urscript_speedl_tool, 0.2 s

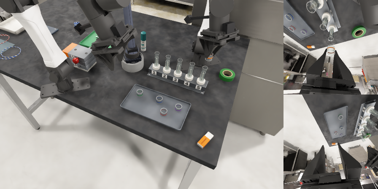R -83 385 455, 40 90 -16, 48 -7 87, 42. L 234 436 561, 17 93 -34, 90 -1 43, 24. Camera 603, -1 76 65, 100 1 0

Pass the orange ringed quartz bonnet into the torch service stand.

speedl(in_tool([0.000, 0.000, 0.000, 0.00, 0.00, 0.00]), a=5) # right
rq_move(113) # right
speedl(in_tool([0.067, -0.022, 0.083, 0.03, -0.47, 0.03]), a=5) # left
rq_move(184) # left
